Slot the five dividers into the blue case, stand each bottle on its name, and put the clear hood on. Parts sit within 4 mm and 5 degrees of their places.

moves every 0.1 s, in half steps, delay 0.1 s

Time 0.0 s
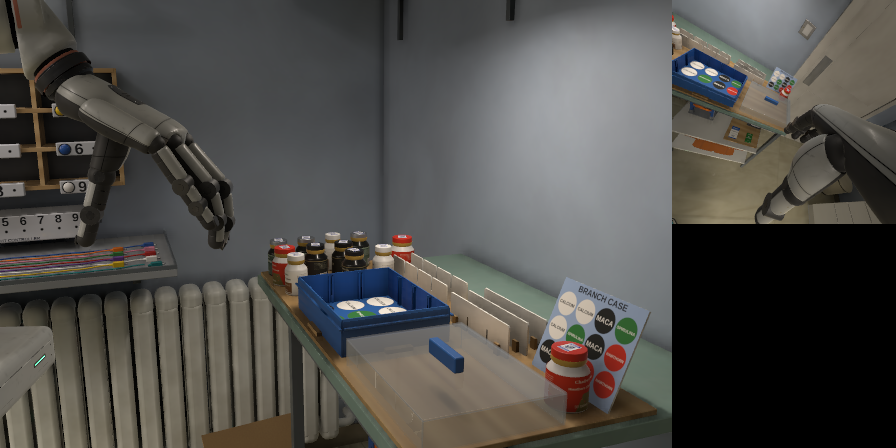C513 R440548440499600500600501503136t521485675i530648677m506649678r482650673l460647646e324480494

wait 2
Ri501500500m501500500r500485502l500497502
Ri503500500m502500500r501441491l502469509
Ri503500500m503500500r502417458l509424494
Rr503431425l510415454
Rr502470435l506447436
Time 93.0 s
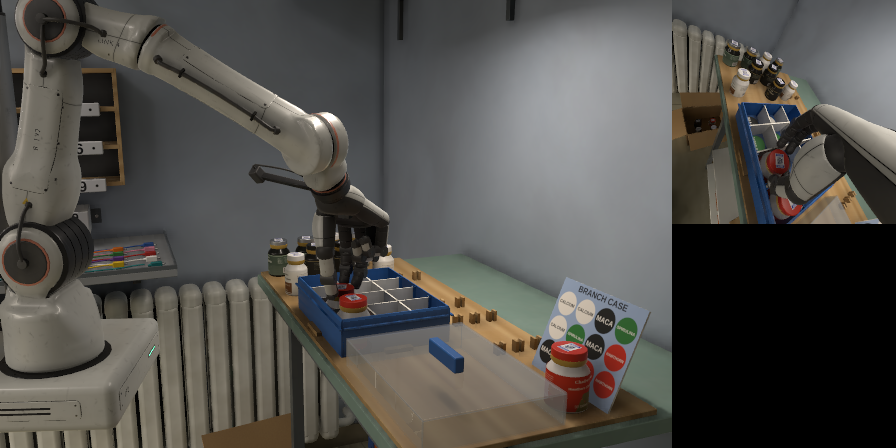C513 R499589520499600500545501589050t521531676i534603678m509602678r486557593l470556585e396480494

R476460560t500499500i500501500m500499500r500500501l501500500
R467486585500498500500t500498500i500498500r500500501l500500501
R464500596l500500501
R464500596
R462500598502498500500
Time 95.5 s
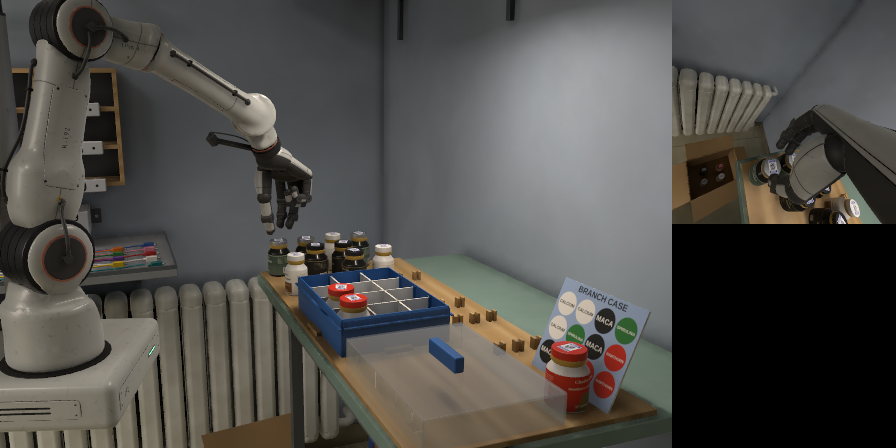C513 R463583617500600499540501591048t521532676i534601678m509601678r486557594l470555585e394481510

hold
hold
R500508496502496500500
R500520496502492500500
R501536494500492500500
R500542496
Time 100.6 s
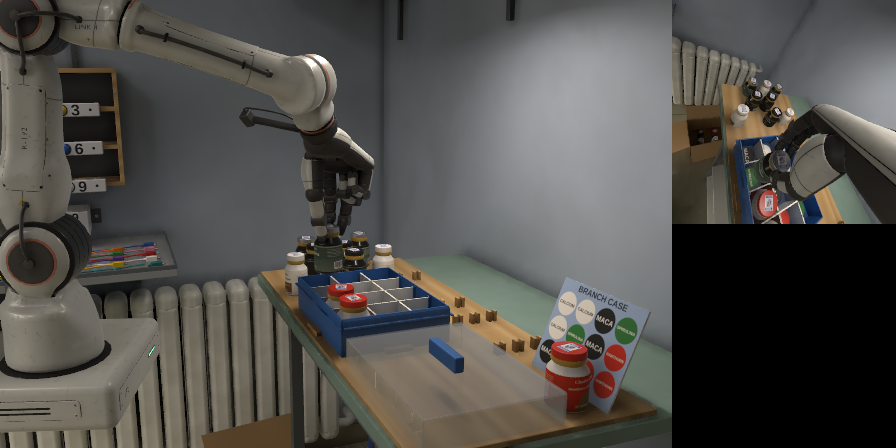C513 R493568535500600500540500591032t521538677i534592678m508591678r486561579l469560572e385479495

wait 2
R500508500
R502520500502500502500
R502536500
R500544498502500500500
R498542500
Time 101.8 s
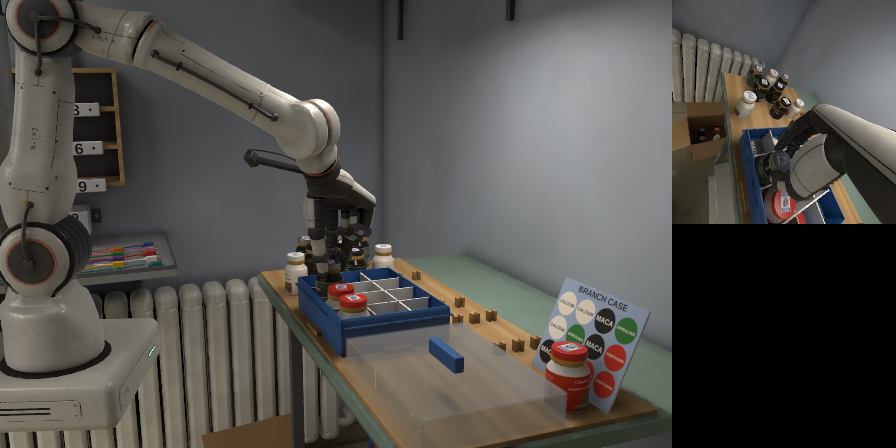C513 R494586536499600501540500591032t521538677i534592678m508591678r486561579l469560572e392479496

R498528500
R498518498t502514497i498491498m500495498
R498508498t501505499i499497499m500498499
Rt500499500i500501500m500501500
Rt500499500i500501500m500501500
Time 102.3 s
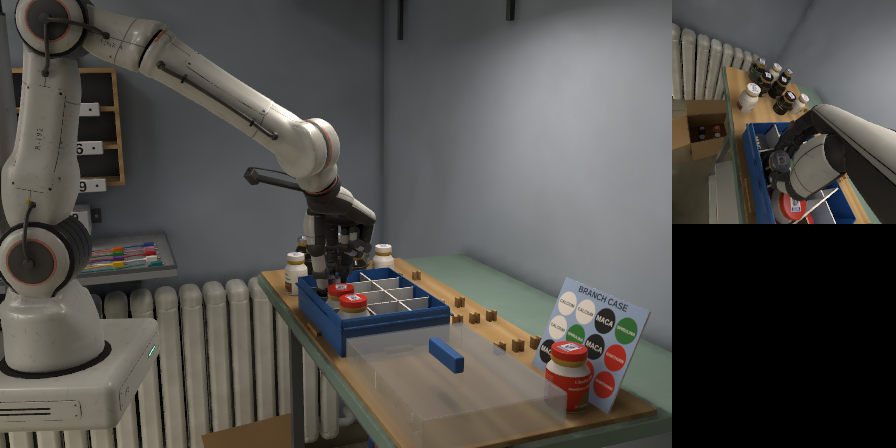C513 R494592536499600501540499591035t521537677i534593678m508592678r486561579l469560572e395480496

Rt500498500i500502500m500502500
Rt500498500i500502500m500502500
Rt500495500i500506500m500508500r500499502l500499502
Rt500496500m500506500
Rt500499500r500497508l501497507
Rr500498506l501498504
Rr500496506l501498507
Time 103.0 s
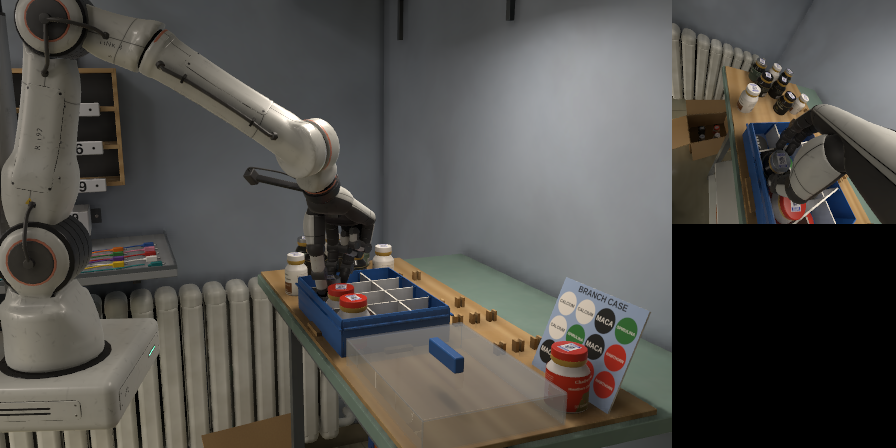C513 R494592536499600501540499591047t521532677i534600678m508600678r486559583l469558575e395480496

Rm501500500r500498505l501499506
Rl501499506
Rr500500503l500500503
Rr500501502l500500501
R500498500r500501502
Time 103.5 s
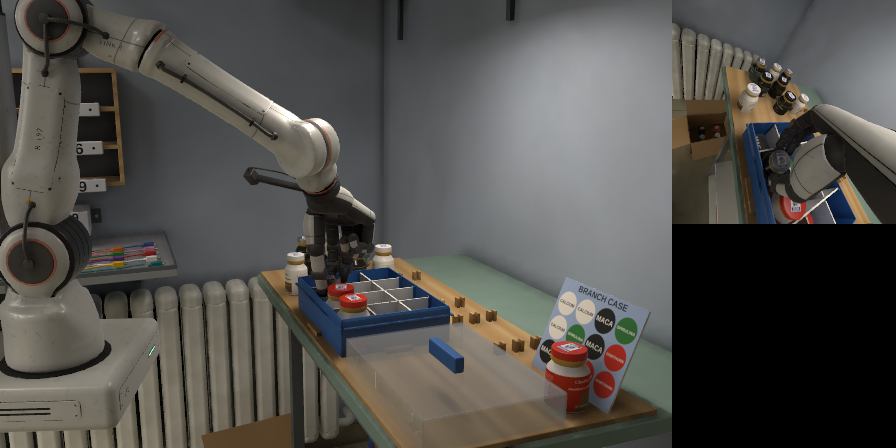C513 R494592536499600501540499591046t521533677i534601678m509600678r486556592l469555584e395480496

R500488500
R500474500t500498500i500502500m500502500
R501454508
R505442525
R513460556500502500500
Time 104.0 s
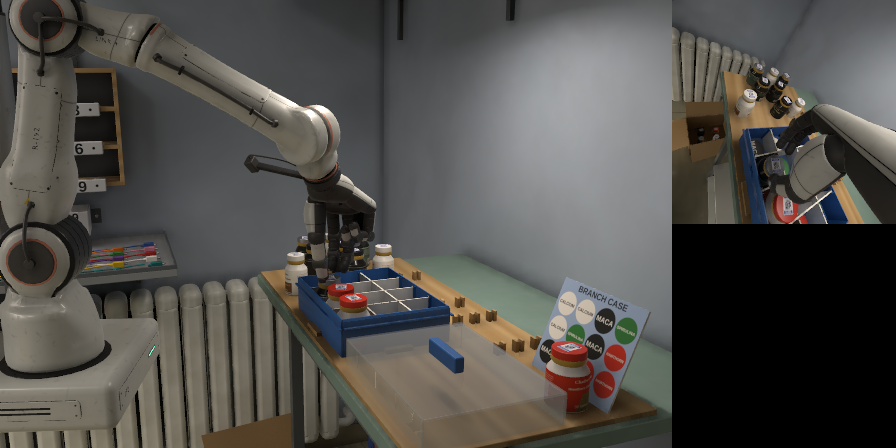C513 R494585537499600501541499591049t521531677i534602678m509601678r486557593l469555584e393480496

R520486585
R522500597500502500500
R522500599500502498500
R522500599500502498500
R522502597502504498500
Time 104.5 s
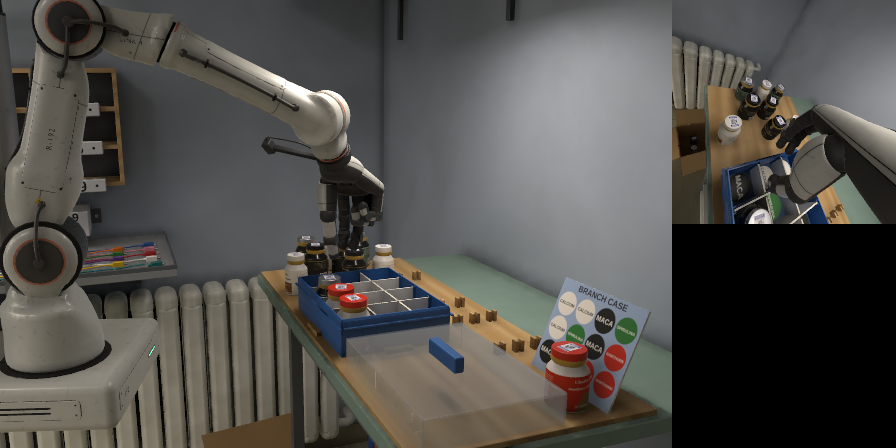C513 R500582560499600499542501591050t521531677i534602678m509602678r486557593l469556584e398481500

R522502597502504498500
R521500591
R518500581
R514500566502502496500
R509500543
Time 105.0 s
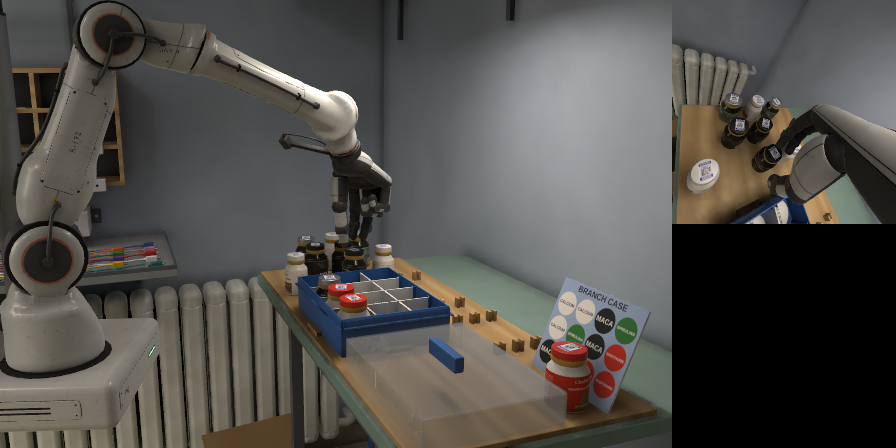C513 R506583585499600499544502590050t521531677i534603678m509602678r486557593l469556584e409484508

R505498525
R503498510
hold
hold
hold
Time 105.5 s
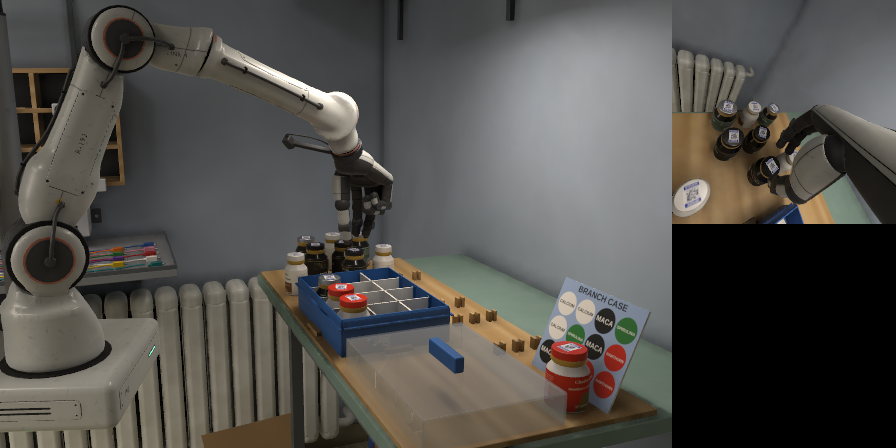C513 R507583590500600499545501589050t521531677i534603678m509602678r486557593l469556584e411486511

hold
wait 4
R497508496
R497520496
R498536498
R498542498
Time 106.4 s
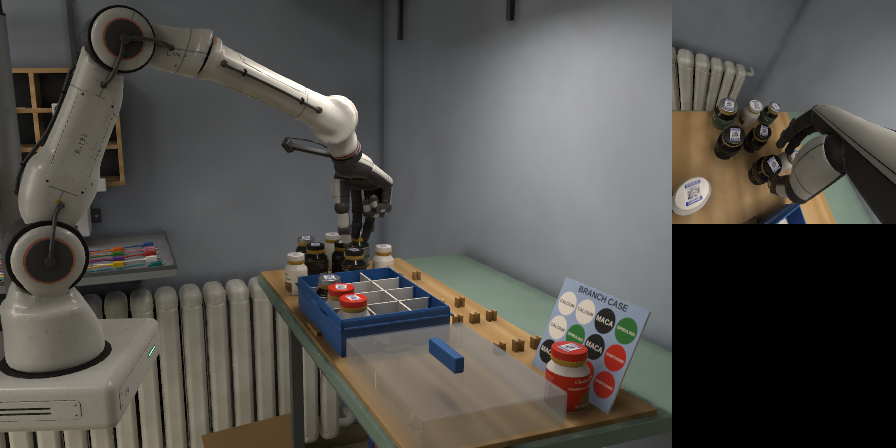C513 R507585590500600500545500590050t521531677i534603678m509602678r486557593l469556584e411486511

R496536498
R499522496500500500500
R498508498
hold
hold
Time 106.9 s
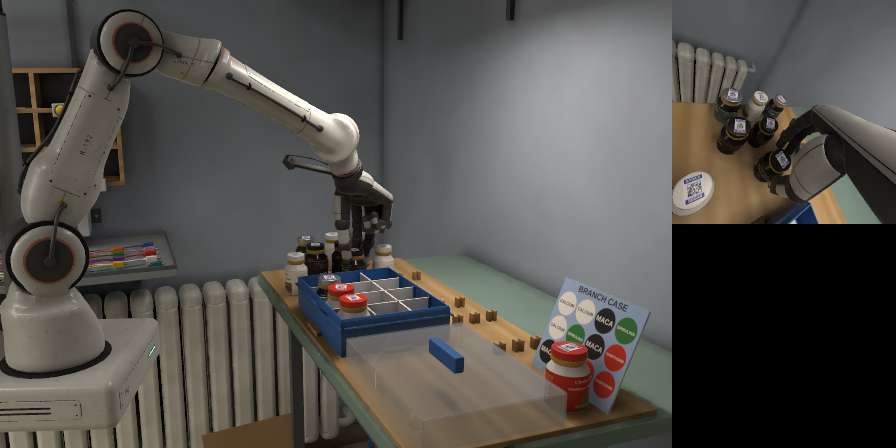C513 R507593590500600500545501589050t521531677i534603678m509602678r486557593l469556584e414487512

Rt500504500i500495500m500497500
Rt500506500i500493500m500494500
Ri500493500
Rt500505500i500493500m500494500
Rt500504500i499493500m500494500
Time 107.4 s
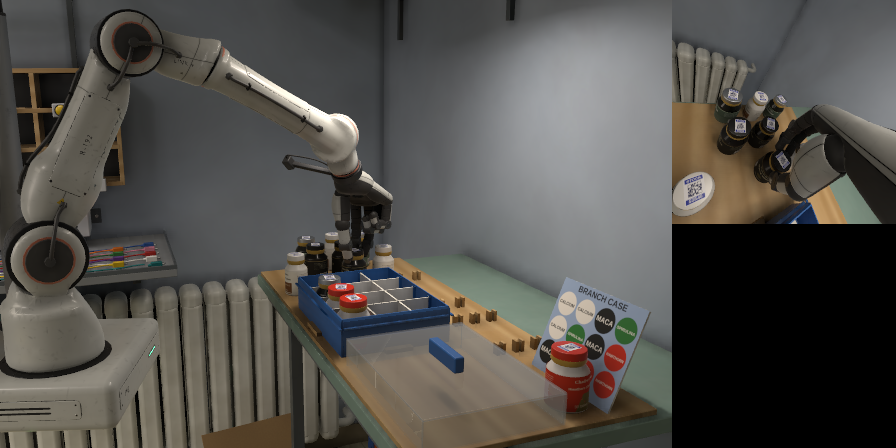C513 R507593590500600500545501590038t521536677i534596679m509596678r486557593l469556584e414487512

Rt500499500i499498500m500494500
Rt501507498i499496498m499498498r500500499l501500499
Rt501515496i499493497m499496497r500500496l501501496
R498496498t501519495i499492497m500495497
R498484498t501517496i499491498m500494498r500500496l501501496
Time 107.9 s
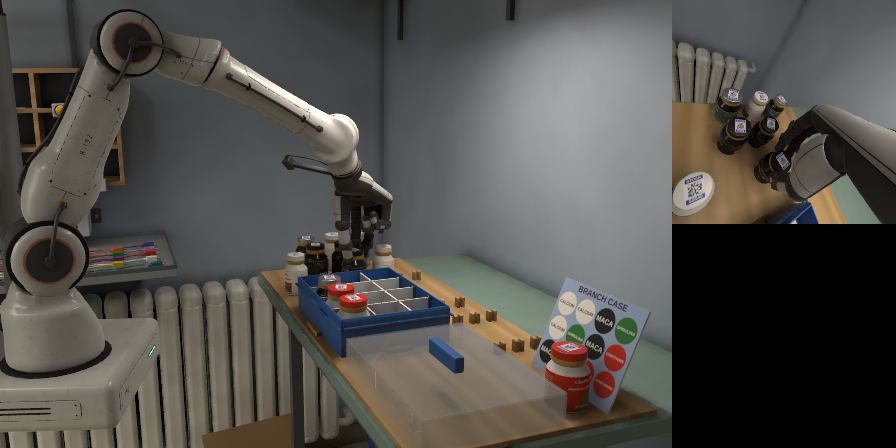C513 R507593590500600499545501590035t521537676i534593678m509593677r486557591l470556582e414487512

R498468498m500493498r500500496l501501497
R498442498r500500496l501501497
R498418498t502517496r500501496l500501497
R495404491t502518495i498490497m500492497r500501496l500501497
R490406481r499501496l500501497
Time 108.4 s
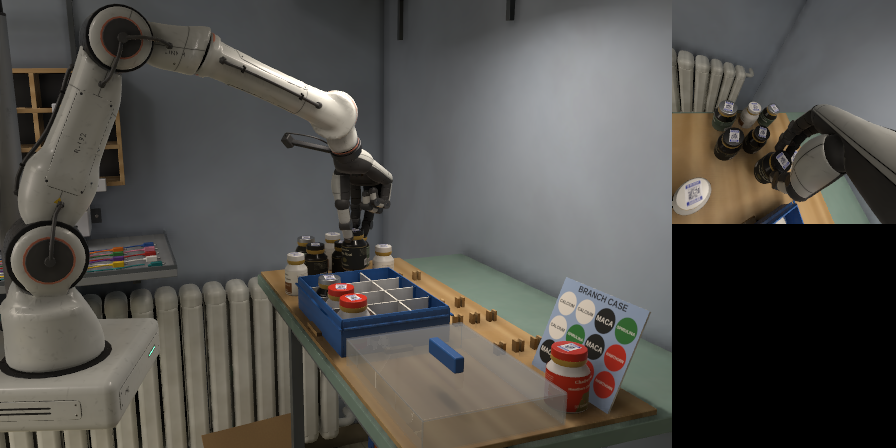C513 R507580589500600500545500589034t521538676i534593678m509593678r486557585l470558577e410485511

R476434451t502518496r499501497l500501497
R462468421r499501497l500501497
R452488401
R452496401r500502499
R453500407
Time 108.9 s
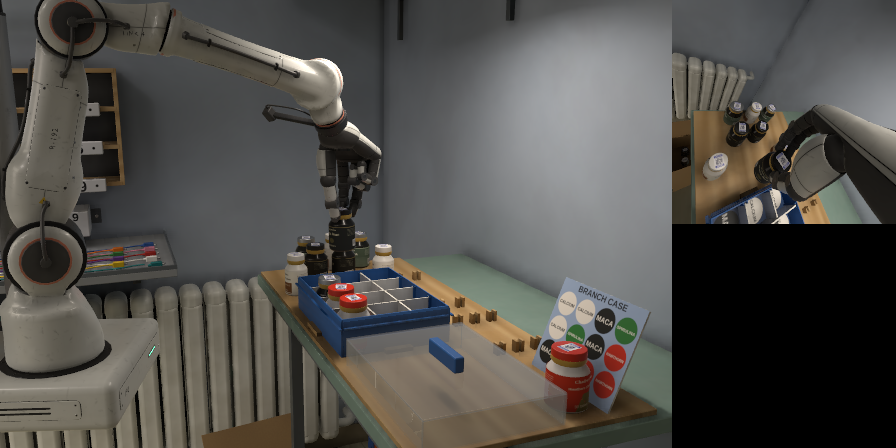C513 R499567572501600500545499589034t521538676i534593678m509593677r486558580l469559573e397481502

R457502412
R463500425r499502499
R473500442
R481502459
R487502474
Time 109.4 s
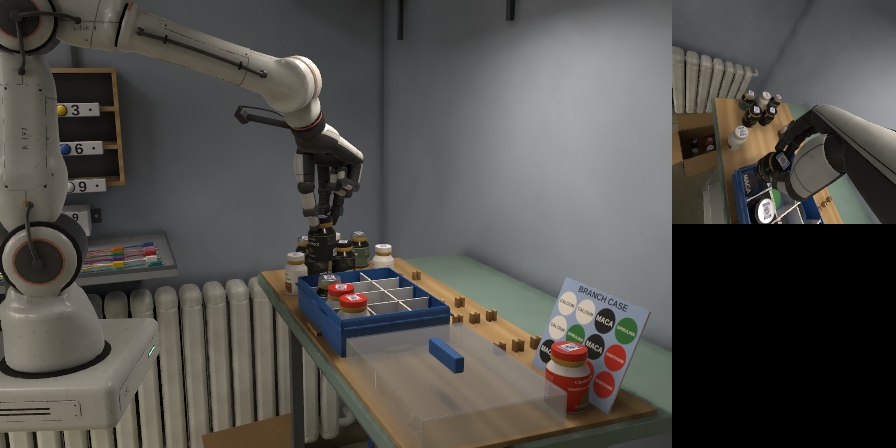C513 R489567553501600501545499589034t521538676i534593678m509593677r485561579l469559572e382479495

R494500487
hold
hold
hold
hold
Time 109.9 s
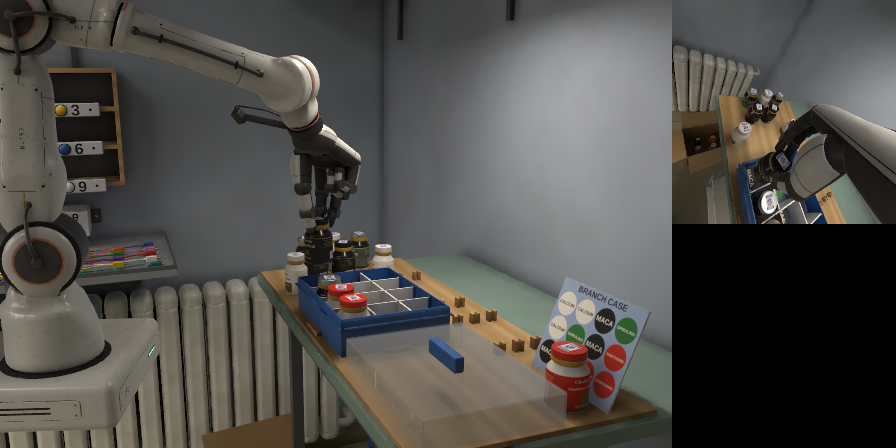C513 R488568551500600500545500589034t521538676i534593678m509593677r485561579l469559572e381479495

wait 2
R500510500500500502500
R500522500
R500534500
R498542500
R498542500
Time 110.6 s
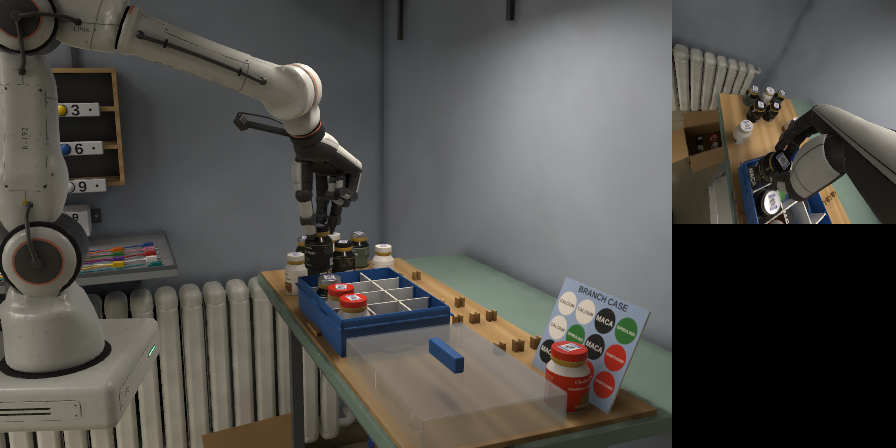C513 R488572551498600499545501590034t521538676i534593678m509593677r485561579l469559572e383479495

R498538498
R498540498
R498550498
R498550498
R498542498
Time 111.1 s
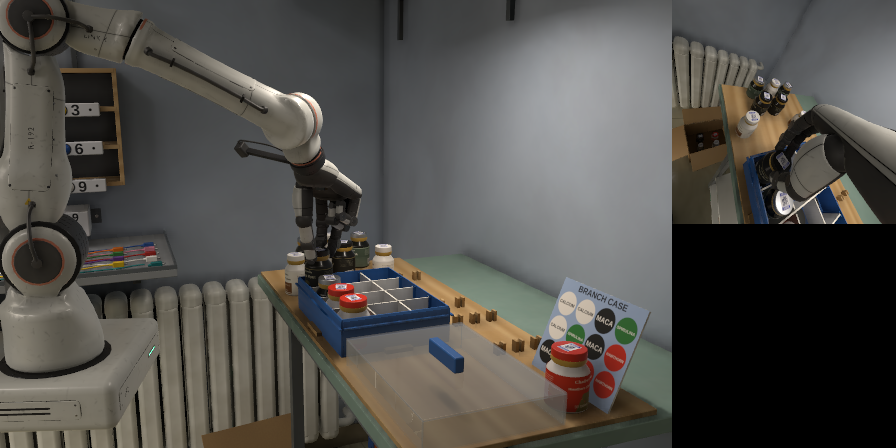C513 R488585551498600499544501590034t521538676i534593678m509593677r485561579l469559572e387479496

R498528498
R498518498t501514497i499493498m499494498
R498508500t500505499i500497499m500498499
R500502500t500499500i500501500m500501500l500500501
Rt500499500i500501500l500500501
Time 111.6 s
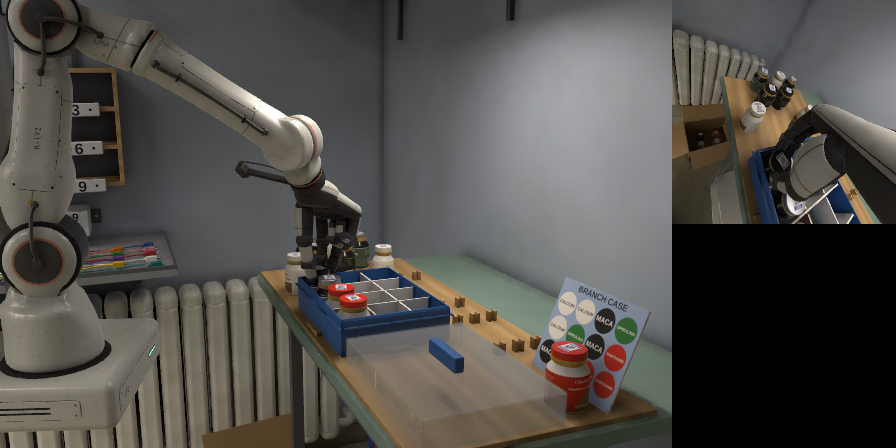C513 R488592551498600499545501590035t521537676i534593678m509593678r485561579l469559572e390479497

Rt500498500i500502500m500502500l501500500
R498498498t500498500i500502500m500502500l501500500
Rt500495500i500506500m500506500r500499502l501499501
Rt500496500r500500505l500499502
Rt501498500r500497508l501496505
Rr500499504l501497508
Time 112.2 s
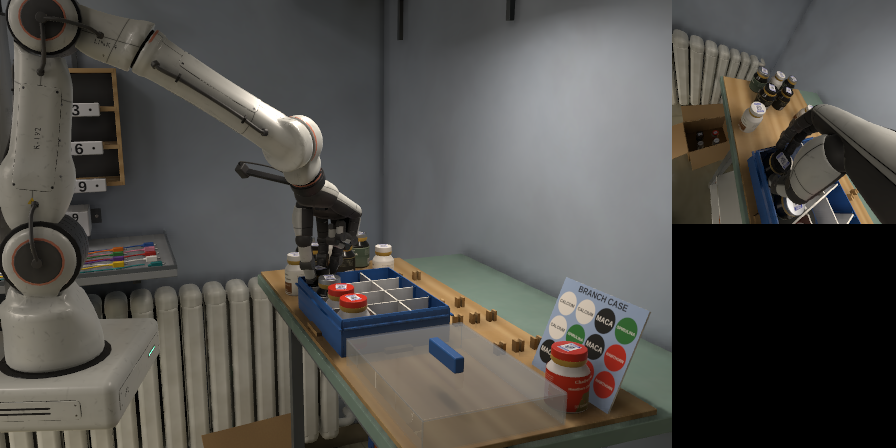C513 R488592551499600499545501590048t521531676i534600678m509601678r485560583l468558574e390479497

Rr501496506
Rr501497505l501500505
hold
Rr500500503l501500503
hold
R498496498r499501502
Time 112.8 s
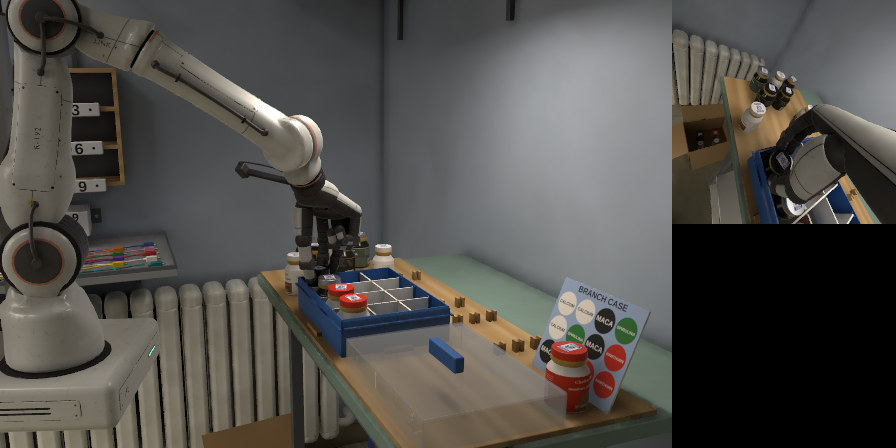C513 R488592551499600499545501590048t521532676i534601678m509601678r486556592l470555584e390479497

R498486498
R500472496t500497500i500503500m500503500
R510452485500506500500
R522444470500510500500
R545460447500518500500
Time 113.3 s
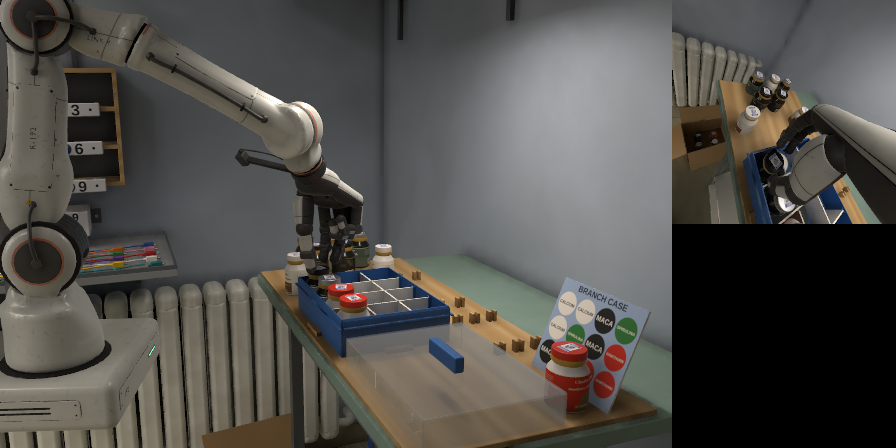C513 R490585549499600500547501588053t521529676i534604678m509604678r486557593l470556585e388479497

R562488427500526502500
R571502416500530502500
R571502416498530500500
R569502418498530498500
R569500418498530498500
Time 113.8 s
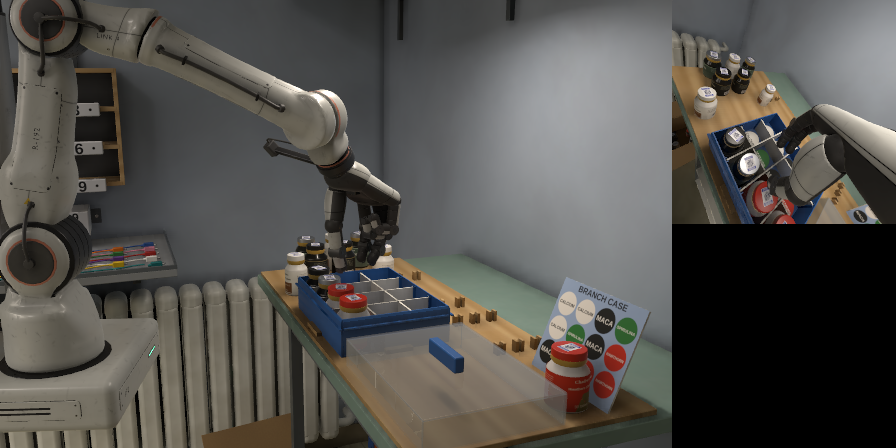C513 R507582530498600500567501574054t521529676i534604678m509604678r486557593l470556585e393480496

R571500416498530498500
R571500418498528498500
R569502418496528498500
R569500418496530498500
R571500418498530498500
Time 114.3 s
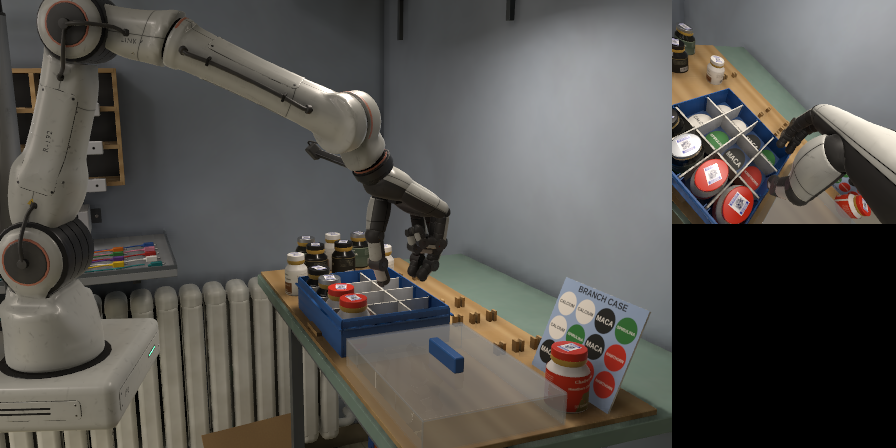C513 R526582507498600500585502553054t521529676i534604678m509604678r486557594l470556585e404482493

R569500418498530498500
R569502416496530498500
R571500418497530496500
R571500418499530496500
R571500418498530498500
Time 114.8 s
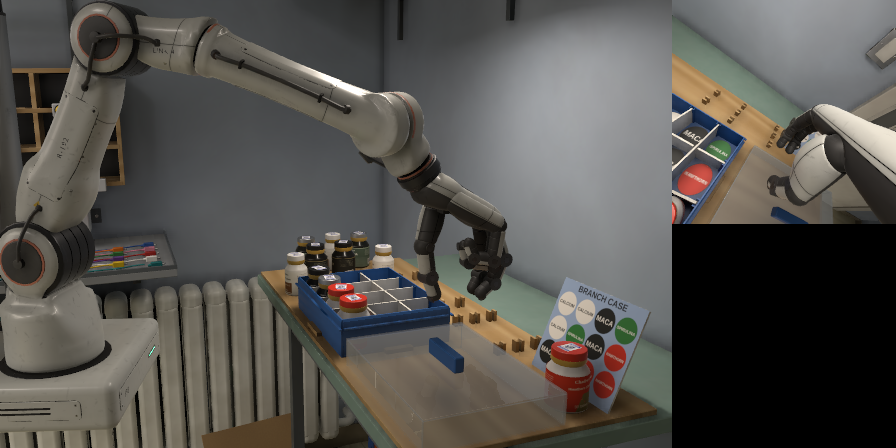C513 R546583485498600501596502527054t521529676i534604678m509604678r486557594l470556585e417487488

R569500418498530498500
R570500420496530498500
R568498420496530498500
R568500422499530496500
R559500431499526496500
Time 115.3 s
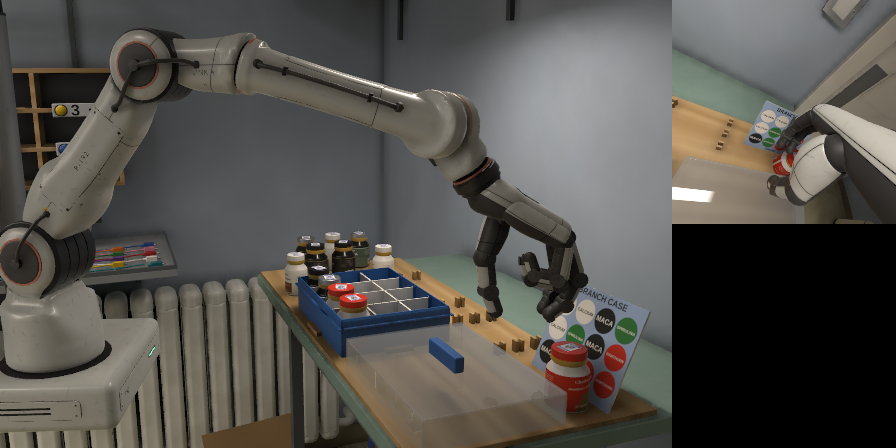C513 R565583463498600501600502499054t521529676i534604678m509604678r486557594l470556585e433497482

R549500444496520498500
R535500462496514498500
R521500478498510498500
R507498491
hold
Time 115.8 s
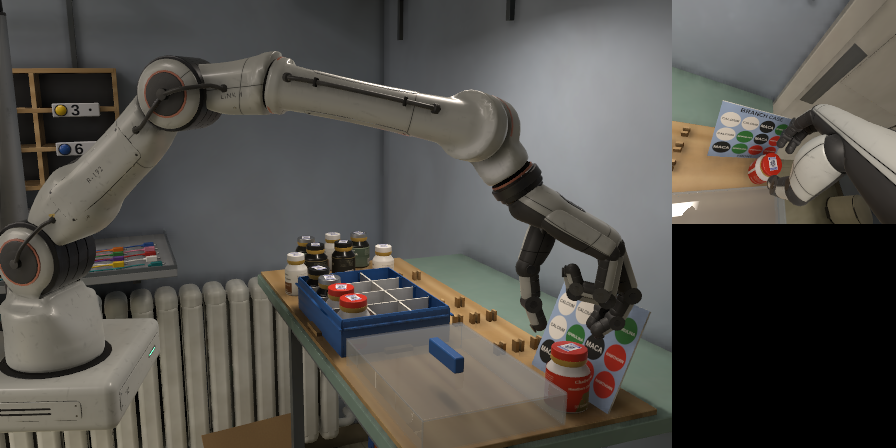C513 R575583452498600501599502484054t521529676i534604678m509604678r486557594l470556585e443506478

hold
hold
hold
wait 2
R500498504
hold
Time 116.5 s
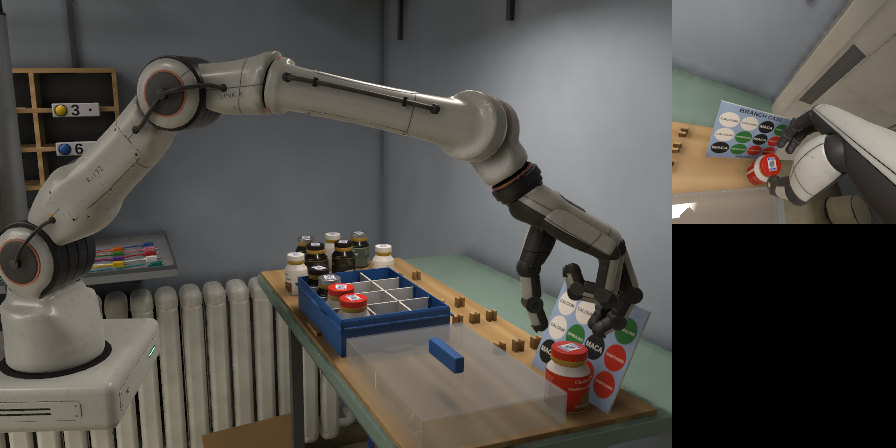C513 R575583452499600500599501484054t521529676i534604678m509604678r486557594l470556585e443506478

hold
hold
R498508502500504500500
R500520502500506500500
R500534504498506498500
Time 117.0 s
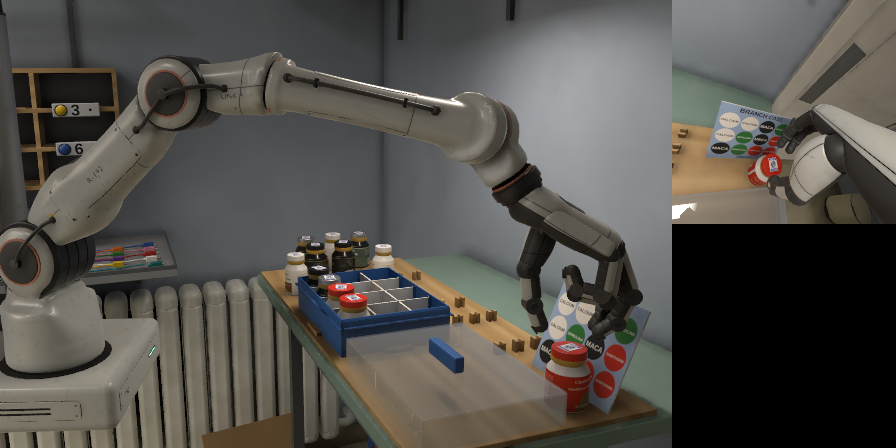C513 R575585452499600500598501483054t521529676i534604678m509604678r486557594l470556585e443506478

R498542502498506498500
R498538502
R498524500
R498508500500500500500
hold
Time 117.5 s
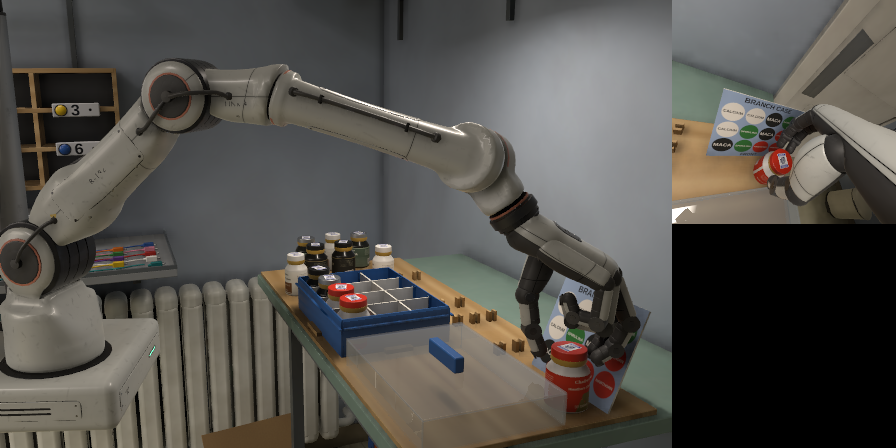C513 R576593453500600500598500480054t521529676i534604678m509604678r486557594l470556585e444507479

R498498500
Rt500503500i500497500m500498500
Rt500505500i500495500m500495500
Rt500505500i500495500
Rt500504500i500495500m500495500
Rt500503500i500495500m500495500
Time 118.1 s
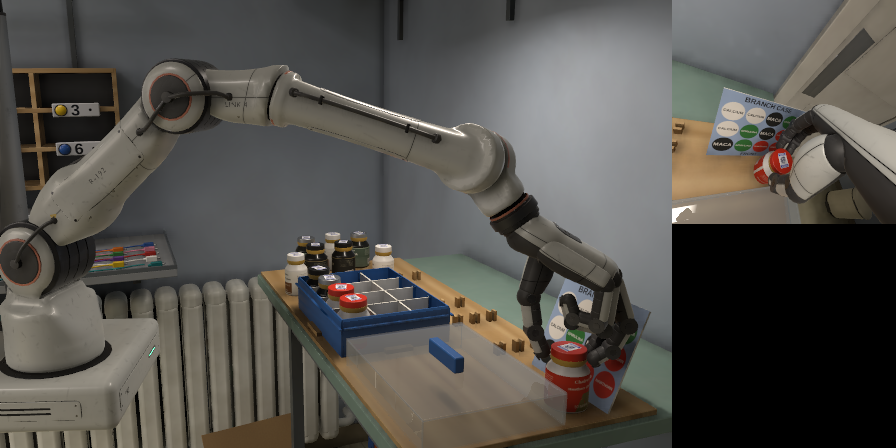C513 R576593453499600500598501480044t521534676i534599678m509599678r486557594l470556585e444507479

Rt500499500i500495500m500495500
Rt500502500i499498500m500499500
Rt501511498i499497499m500497499r500501497l500500497
Rt501519496i499494498m500495497r500500496l501500496
Rt501519496i499492498m500492497r500500496l501501496
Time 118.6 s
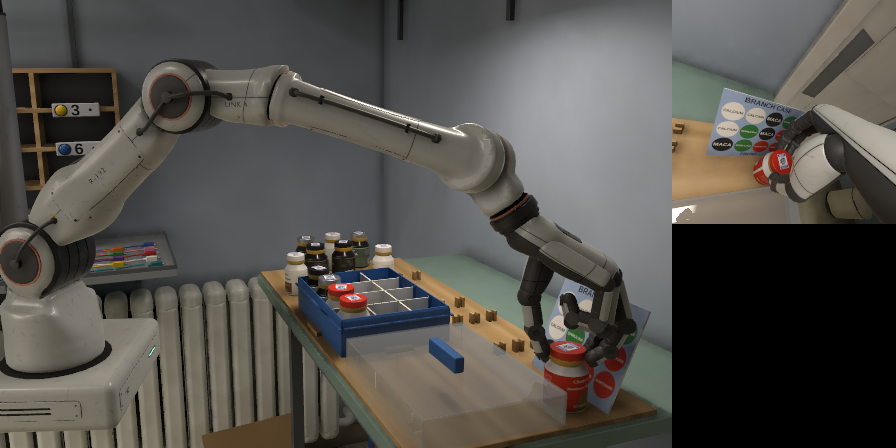C513 R576593453499600500598500480040t522535676i534596678m509597678r486557592l470556583e444507479

R498496500t501519496i499490498m499490497r500500496l501501496
R498484500r500501496l501501496
R498468500t502518496r500501496
R498440500m500491497r500501496l500501497
R498418502
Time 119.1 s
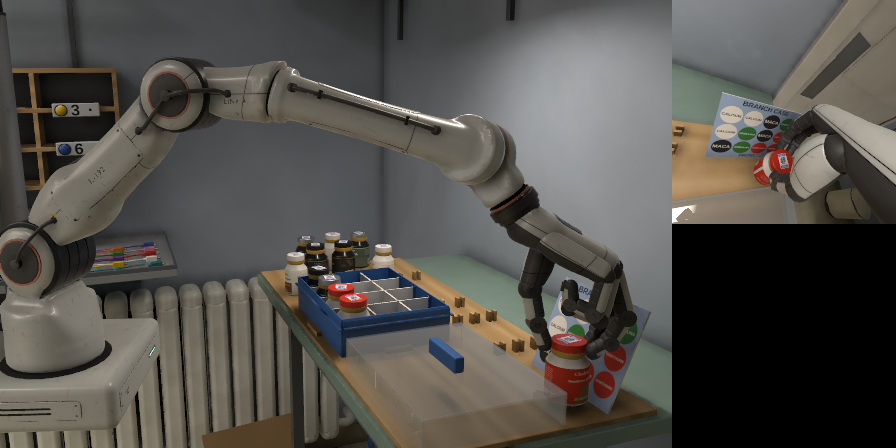C513 R576589452499600500598501480039t521536676i534595678m508596678r486557585l470557577e443507479

R493402507r500501496l500501497
R484404514500496500500
R470432531500482500500r500501497l500501497
R456466543500470502500r499502498l500501498
R445490554500464502500
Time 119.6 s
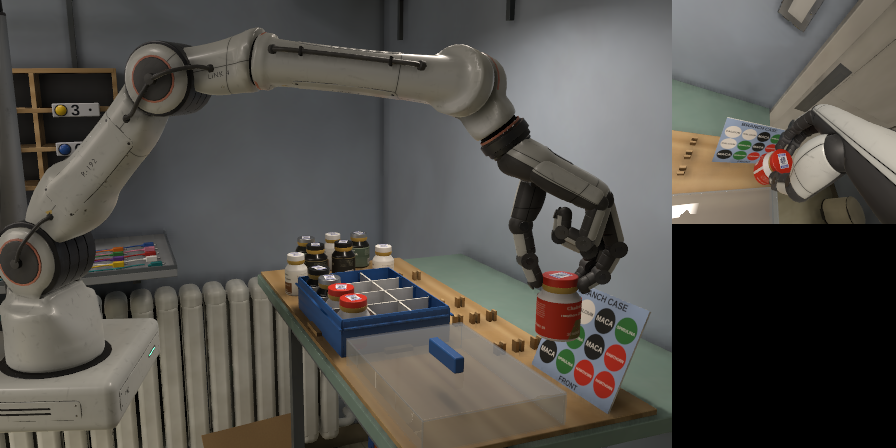C513 R571568457500600499599500488039t521536676i534595678m509597678r486559580l469559573e438501480

R440498559502464500500
R438500561502464500500r500502499
R436500562502462502500
R436500562502462502500
R438500561502464502500
